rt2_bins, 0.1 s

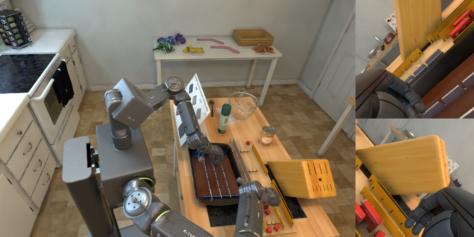R 560 -254 1063, 17 1 -99, 99 3 17, 13, tips 12 27 104, 20 52 105, 5 52 105, -8 33 55, -18 33 50. L 488 33 1006, 13 1 -99, -97 20 -12, 0, tips 13 -35 102, 19 -46 104, 5 -47 104, -8 -34 55, -18 -33 50. Base. Camera 41 -575 1894, 27 72 -64, 94 -33 3

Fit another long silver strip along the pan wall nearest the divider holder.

0 128 128 128 128 128 128 215 128 128 128 128 128 128 128 128 128 128 128 128 128 128 128 147 130 128 127 126 127 255 129 121 126 128 132 127 128 131 127 128 128 127 128 128 128 128 128 128
